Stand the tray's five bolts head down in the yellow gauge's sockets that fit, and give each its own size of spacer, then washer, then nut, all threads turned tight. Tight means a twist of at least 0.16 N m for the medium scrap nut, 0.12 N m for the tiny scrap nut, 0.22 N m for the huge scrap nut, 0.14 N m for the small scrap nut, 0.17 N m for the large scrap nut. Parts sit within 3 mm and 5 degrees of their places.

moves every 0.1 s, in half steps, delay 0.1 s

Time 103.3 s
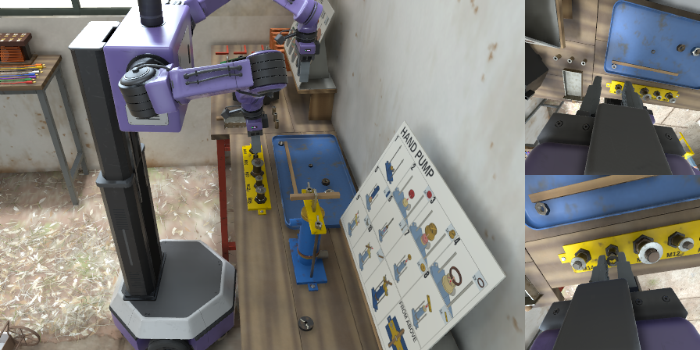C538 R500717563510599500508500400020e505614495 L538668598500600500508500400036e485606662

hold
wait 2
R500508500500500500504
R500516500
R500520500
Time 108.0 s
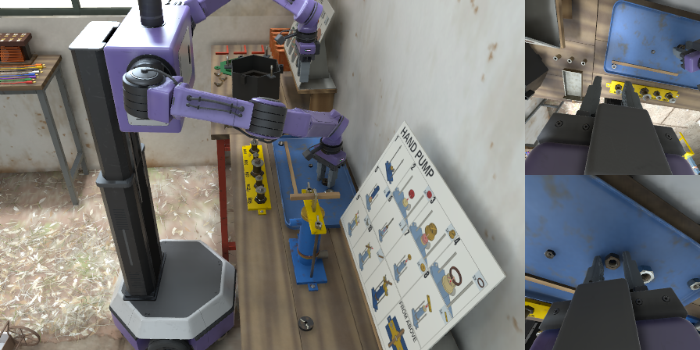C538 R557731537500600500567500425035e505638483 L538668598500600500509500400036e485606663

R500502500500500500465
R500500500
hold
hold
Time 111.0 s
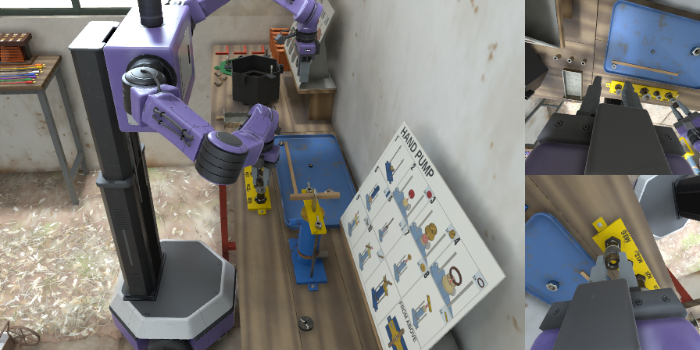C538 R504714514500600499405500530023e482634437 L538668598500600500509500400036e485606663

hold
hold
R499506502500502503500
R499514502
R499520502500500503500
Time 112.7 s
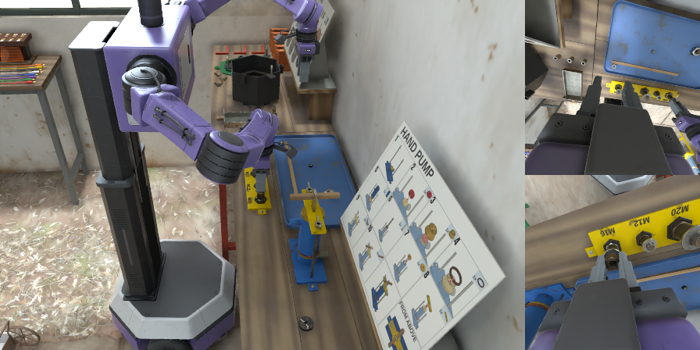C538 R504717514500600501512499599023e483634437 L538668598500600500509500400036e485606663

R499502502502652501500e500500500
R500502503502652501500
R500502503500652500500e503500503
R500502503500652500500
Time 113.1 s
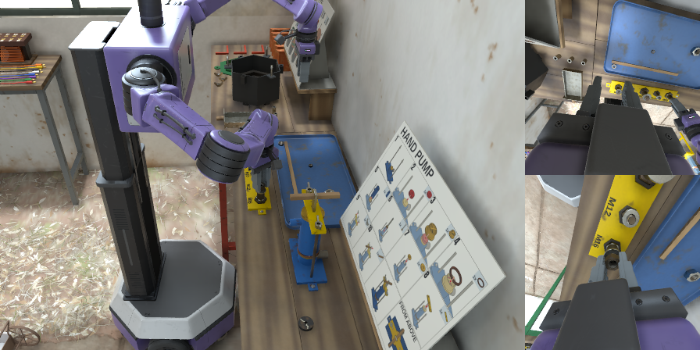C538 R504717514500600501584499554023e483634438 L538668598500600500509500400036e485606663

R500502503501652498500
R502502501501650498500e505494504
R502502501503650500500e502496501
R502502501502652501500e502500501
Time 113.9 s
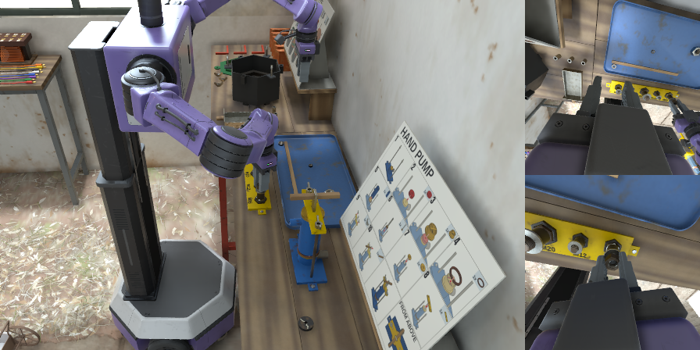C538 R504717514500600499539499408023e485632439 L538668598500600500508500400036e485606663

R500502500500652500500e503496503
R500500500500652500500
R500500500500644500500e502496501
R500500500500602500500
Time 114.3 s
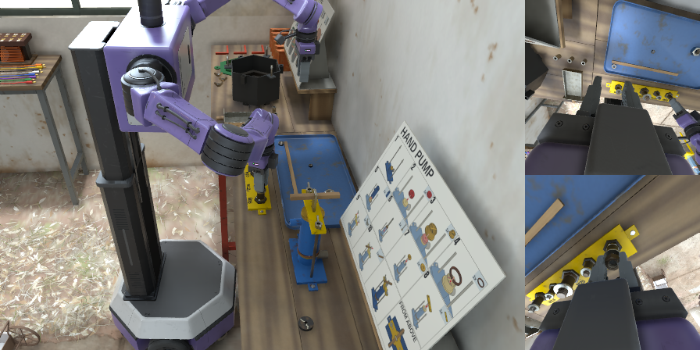C538 R504717514500600499454499411023e485631439 L538668598500600500509500400036e485606663

R500500500500556500500
hold
hold
hold
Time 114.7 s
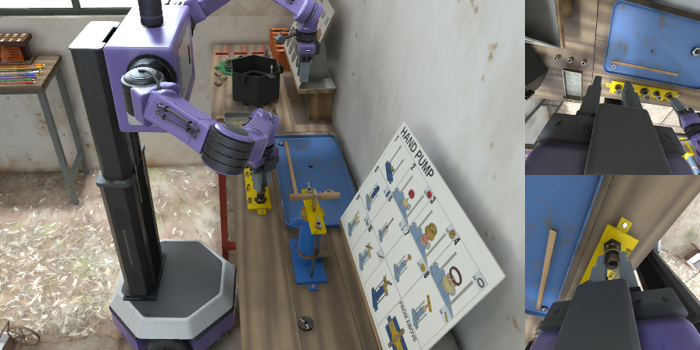C538 R504717514499600499427499432023e486630440 L538668598500600500509500400036e485606663

hold
R500500500500500500511
hold
hold
hold
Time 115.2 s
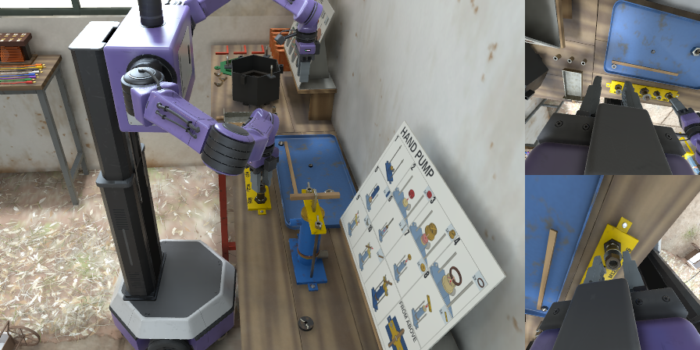C538 R504717514499600499427499432034e486630440 L538668598500600500509500400036e485606663

R500500500500476500500
R500500500500434500500e498504499
R500500500500394500500
R500500500500370500500e495510496
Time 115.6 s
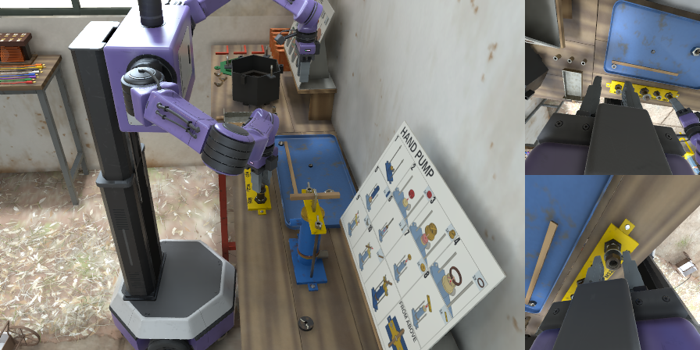C538 R504718514500600499442499419034e486630440 L538668598500600500509500400036e485606663

R500500500500362500500
R499500502500360500500e494512495
R499500502500360500500
R497500500500360500500
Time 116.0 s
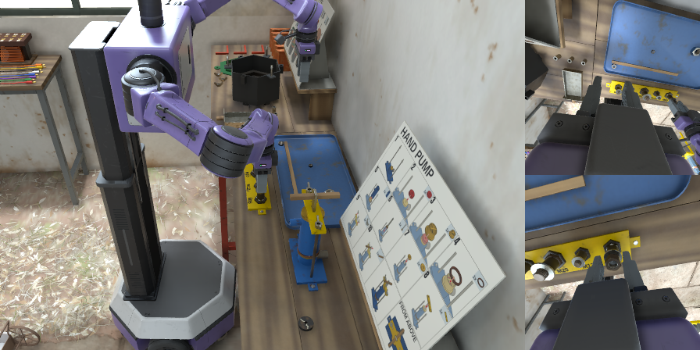C538 R504717514500600499516499401034e485632439 L538668598500600500509500400036e485606663

R500500500500360500500e497504497
R500500500500360500500
R500500500500360500500e495506496
R500498500500360500500e494508495
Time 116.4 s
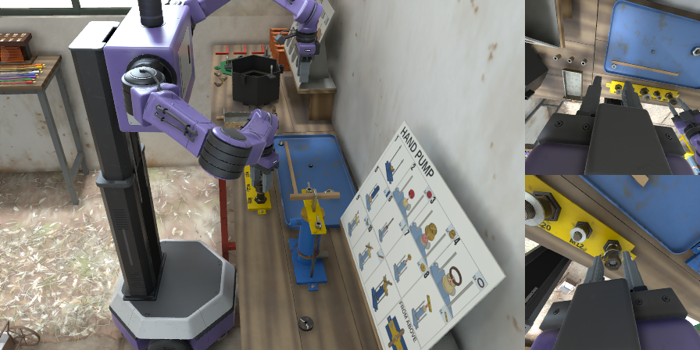C538 R504718514501600500583499444034e484632438 L538668598500600500508500400036e485606663

R497500500500360500500
R498500499500360500500e495506496
R500500500500360500500
R500498500500360500500e499506502
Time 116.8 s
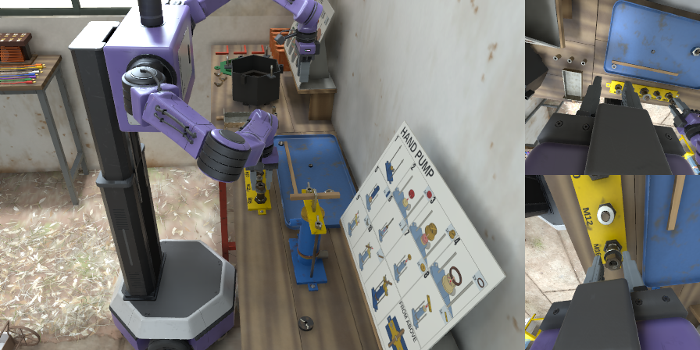C538 R504718514500600501598500521034e484633438 L538668598500600500508500400036e485606663

R500498500498362499500
R500500500498362499500e498506499
R500500500500360500500
R500500500500360500500e497506497
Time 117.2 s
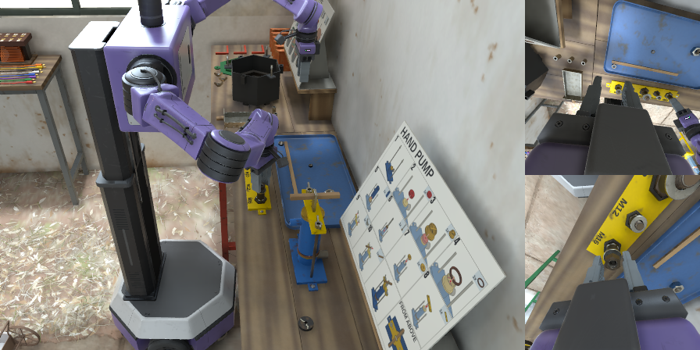C538 R504717514500600500553500585034e483634438 L538668598500600500509500400036e485606663

R500500500500360500500
R498500499500360500500e495508496
R500500500500360500500
R500500500500360500500e497508497
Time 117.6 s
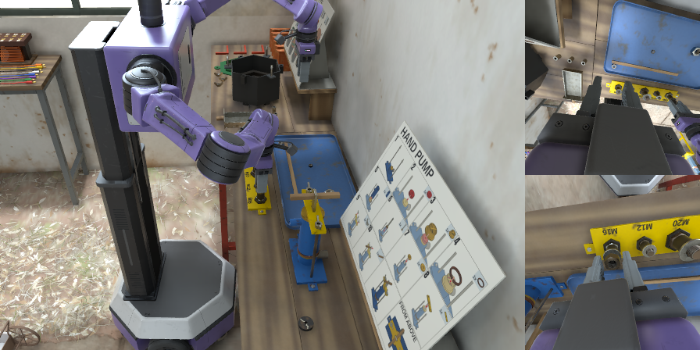C538 R504717514499600500475500597034e483634438 L538668598500600500508500400036e485606663

R500498500500360500500
R500500500500360500500e497506497
R500500500500384500500
R500500500500428500500
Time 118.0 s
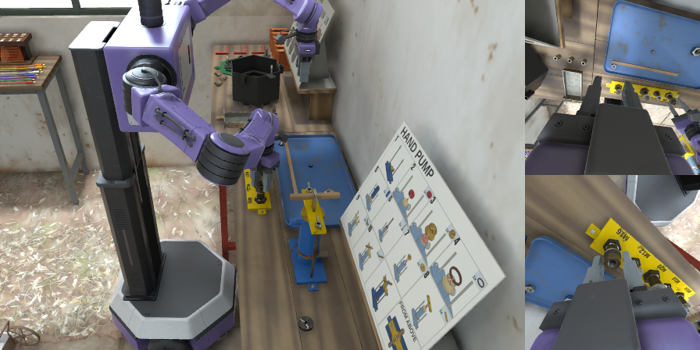C538 R504717514499600500413500550034e483635438 L538668598500600500509500400036e485606663

R500500500501468498466
hold
hold
hold
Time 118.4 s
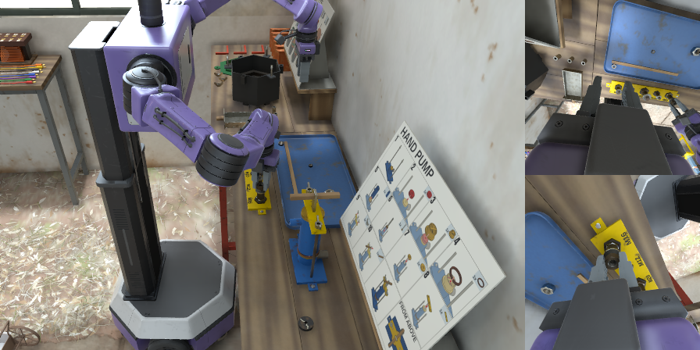C538 R504717514500600500404500529023e483636437 L538668598500600500508500400036e485606663

R500500500500524500500
R500500500500568500500e502498501
R500500500500606500500e502498501
R500500500500630500500
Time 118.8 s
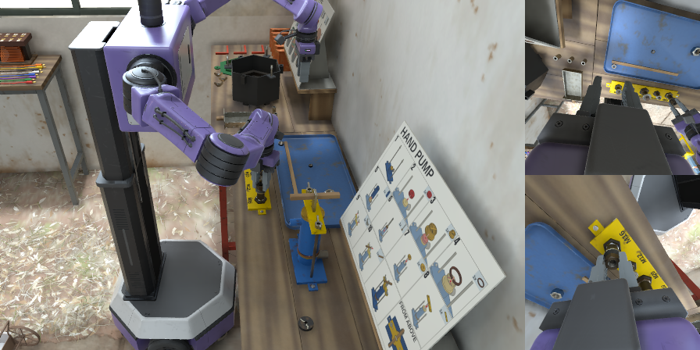C538 R504717514500600500409500541023e483635437 L538668598500600500509500400036e485606663

R500500500500636500500e502498501
R500500500500640500500
R500500500500640500500e502498501
R500500500500640500500
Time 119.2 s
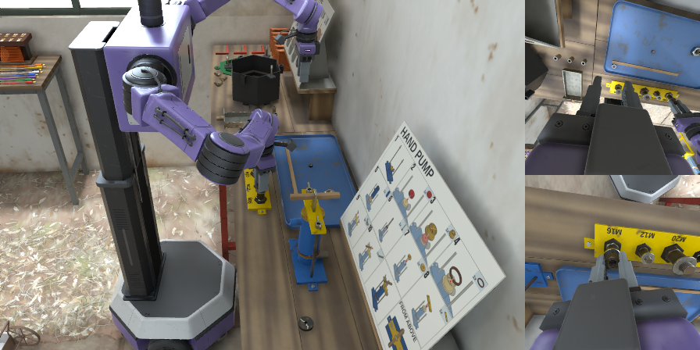C538 R504717514500600500472500596023e483635438 L538668598500600500509500400036e485606663

R500500500500640500500e502498501
R500500500500640500500
R500500500500640500500e502498501
R499500502500640500500
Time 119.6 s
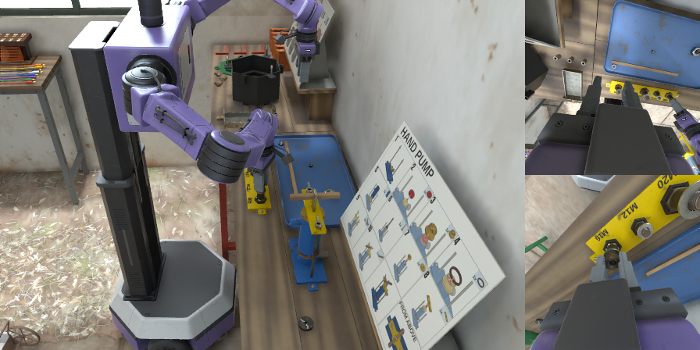C538 R504717514500600500550500587023e483634438 L538668598500600500509500400036e485606663

R499500502500640500500e502500501
R499500502500640500500
R500500500502640501500e498500499
R500500500502640501500
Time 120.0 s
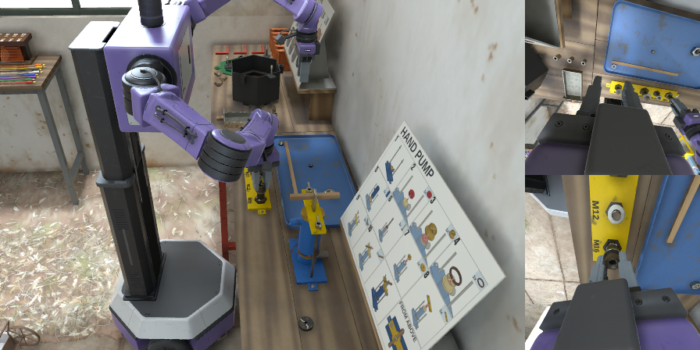C538 R504718514500600500594500534023e484633438 L538668598500600500508500400036e485606663

R500500500502640501500e500496500
R499500502500640500500
R499500502500640500500e502498501
R499500502500640500500
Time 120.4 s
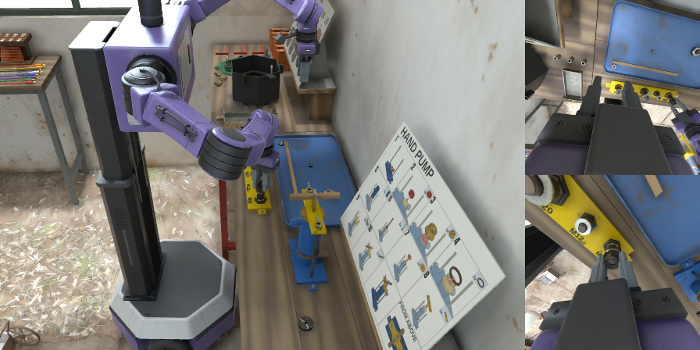C538 R504718514500600500589500455023e484632438 L538668598500600500509500400036e485606663

R500500500500640500500e502498501
R500500500502640501500
R500500500502640501500e500496500
R500500500500640500500
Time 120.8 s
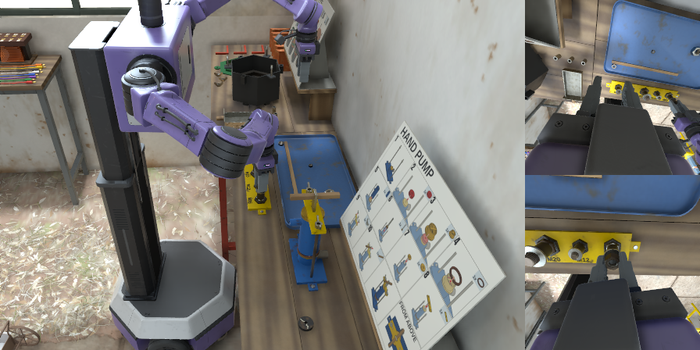C538 R504718514500600500520500402023e485632439 L538668598500600500509500400036e485606663

R500500500500640500500e502496501
R500500500500640500500
R500498500500616500500e500498500
R500498500500572500500
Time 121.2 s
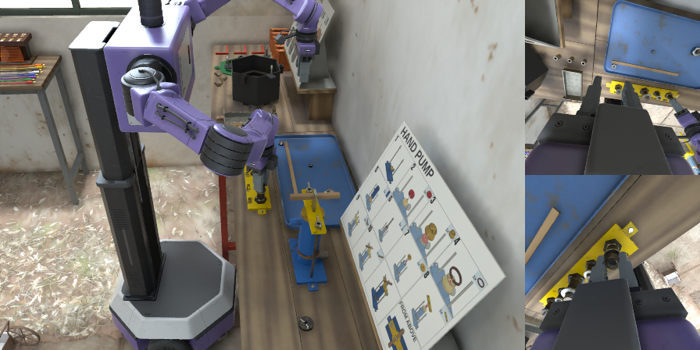C538 R504718514499600500452500412023e485631439 L538668598500600500509500400036e485606663

hold
R500498500500510500500
hold
hold
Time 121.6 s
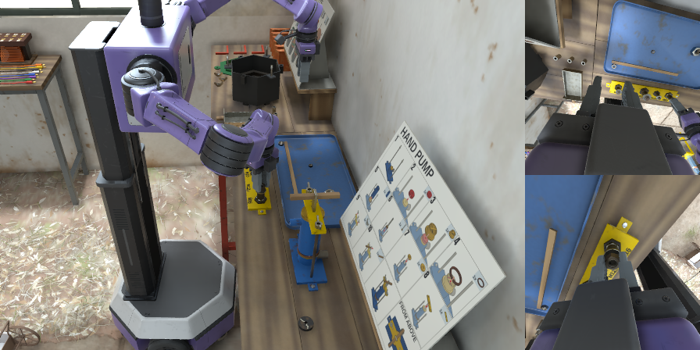C538 R504718514499600500427500432023e485630439 L538668598500600500509500400036e485606663

R500498500500500500511
hold
hold
hold
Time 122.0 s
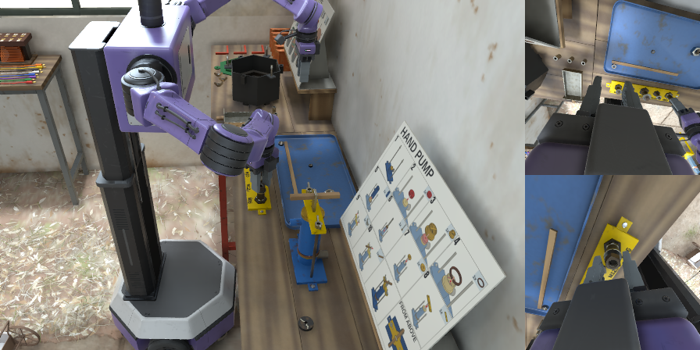C538 R504717514499600500427500432034e485630439 L538668598500600500509500400036e485606663

R500500500500492500500
R500500500500452500500
R500500500501406498500e497508500
R499500502501370498500
R499500502500354500500e497510497
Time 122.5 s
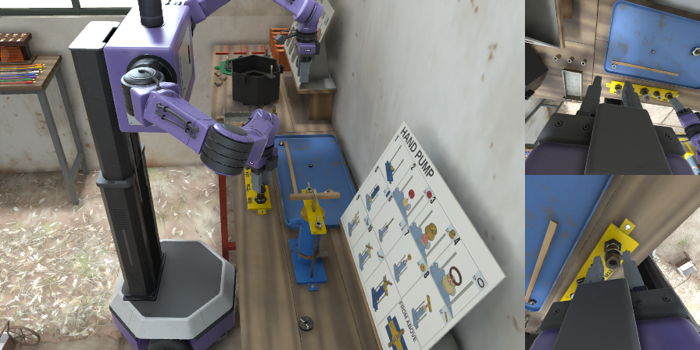C538 R504717514499600500443500418034e485630439 L538668598500600500509500400036e485606663

R500500500500350500500
R500500500500348500500e497508497
R500502500500348500500
R500500500500348500500e498506499
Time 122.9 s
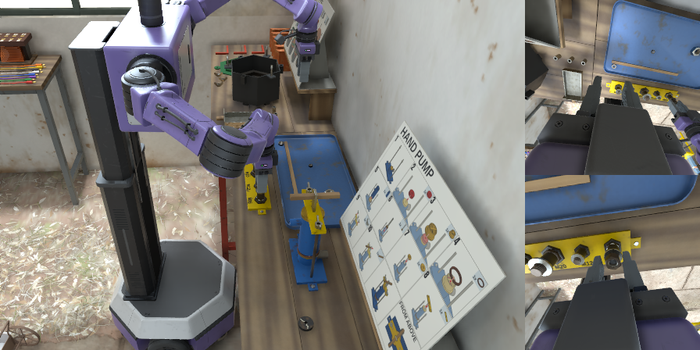C538 R504718514500600500524500403034e484632439 L538668598500600500508500400036e485606663

R500500500500348500500
R500500500500348500500e497508497
R500500500501348498500
R500500500501350498500e494510495
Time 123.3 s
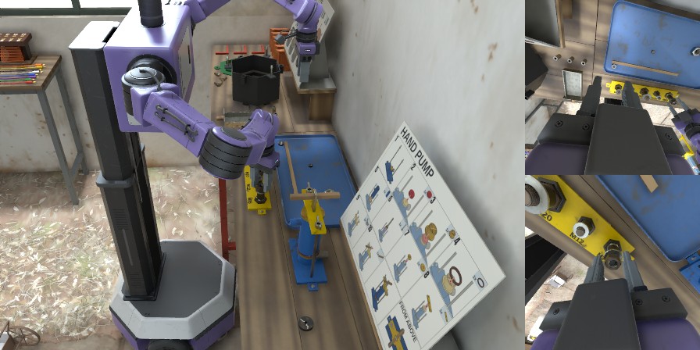C538 R504718514499600500590501456034e484632439 L538668598500600500509500400036e485606663

R498500499500350500500
R498500499498348499500e497508497
R500498500498348499500
R500500500500348500500e497508497
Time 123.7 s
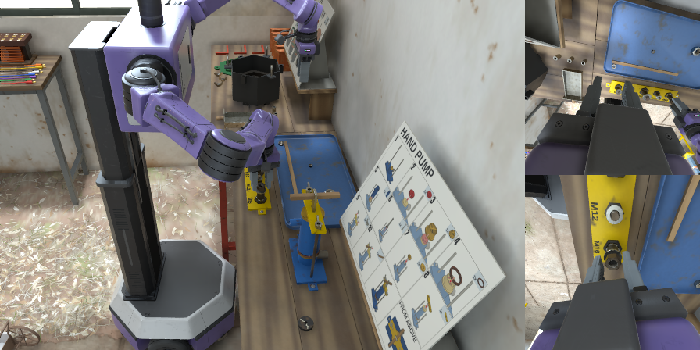C538 R504718514499600500591501541034e484633438 L538668598500600500509500400036e485606663

R500500500500348500500
R500500500500348500500e497506497
R500500500501350498500
R500500500500350500500e495508496
